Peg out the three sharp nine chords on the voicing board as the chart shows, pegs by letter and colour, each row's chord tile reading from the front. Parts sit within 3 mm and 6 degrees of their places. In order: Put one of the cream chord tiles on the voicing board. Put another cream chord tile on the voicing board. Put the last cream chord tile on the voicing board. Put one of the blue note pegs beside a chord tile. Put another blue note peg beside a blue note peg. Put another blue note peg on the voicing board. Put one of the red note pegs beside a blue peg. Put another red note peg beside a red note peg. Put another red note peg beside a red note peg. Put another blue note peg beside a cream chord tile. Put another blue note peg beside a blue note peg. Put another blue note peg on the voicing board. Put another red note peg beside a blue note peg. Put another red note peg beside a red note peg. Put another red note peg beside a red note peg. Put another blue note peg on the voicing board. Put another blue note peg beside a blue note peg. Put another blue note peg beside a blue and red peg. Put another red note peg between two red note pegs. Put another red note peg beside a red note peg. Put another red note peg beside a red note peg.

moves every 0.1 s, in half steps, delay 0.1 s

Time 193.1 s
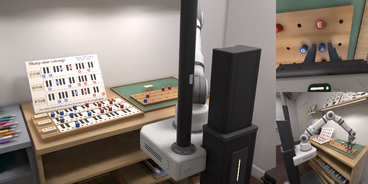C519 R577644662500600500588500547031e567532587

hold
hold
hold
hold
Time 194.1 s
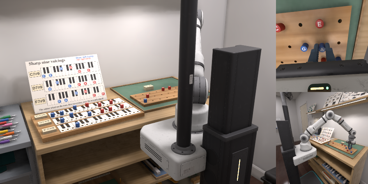C519 R577639662500600500588500547017e566529585

R467454471
R444464451
R426478436
R419490428
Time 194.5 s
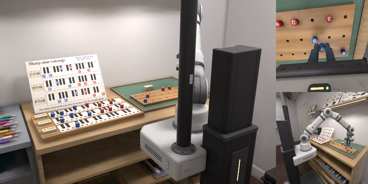C519 R568631654500600500588500547017e560519576

R417496426498498501500
R417498428
R417498428
R419498428
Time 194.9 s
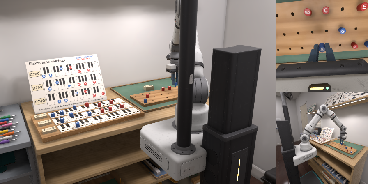C519 R550630638500600500588500548017e552511566

R419500428
R417500428
R417500428500498500500
R419498428
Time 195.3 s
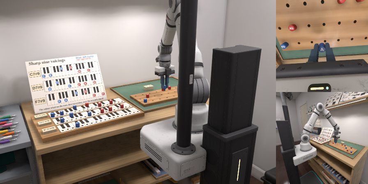C519 R532630622500600500588500548017e545506556

R419498428
R417500428
R418500430
R418498430
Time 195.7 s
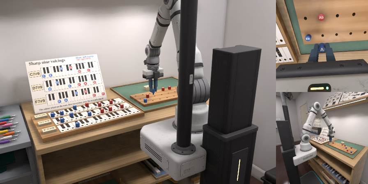C519 R514630606501600500587499549017e538503547

R419500428498498501500
R417500428
R417500428
R418500430
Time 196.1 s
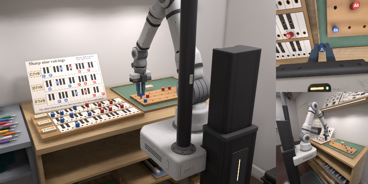C519 R498630592501600500587499549017e534502542

R416500431501498502500
R416500431
R415498429
R415498429
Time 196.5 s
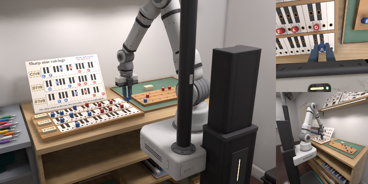C519 R481630577500600501587499550017e527502536

R415500429
R418500430
R416500431498498501500
R415502429
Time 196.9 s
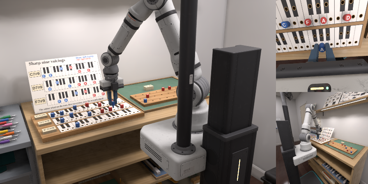C519 R461630559500600501586500550017e517505529

R415504429
R419508432
R422516437
R439528449
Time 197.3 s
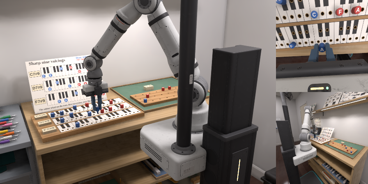C519 R445631545500600500586500551017e509508525

R459536465
R478532484
R492524494
R499512498
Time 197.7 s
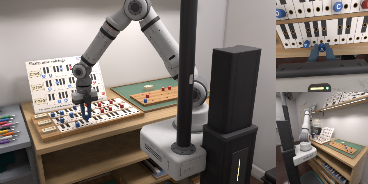C519 R436637537500600500586500551017e499513523

hold
hold
R499502503
R499506504
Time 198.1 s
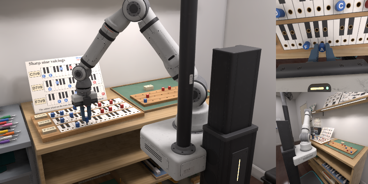C519 R435639537500600500586500551017e498514523

R499508503
R500510500
R502512499
R501516502
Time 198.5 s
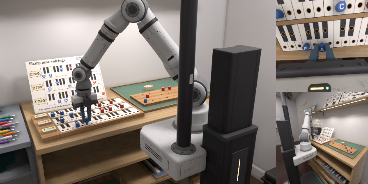C519 R435641537500600499586500551017e497514524

R500516500
R500512500
hold
hold
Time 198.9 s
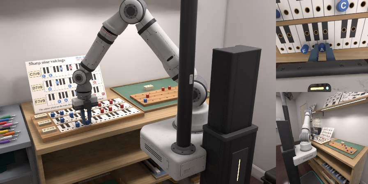C519 R435644537500600500586500551017e496516524

R500502500502500499510
hold
hold
hold
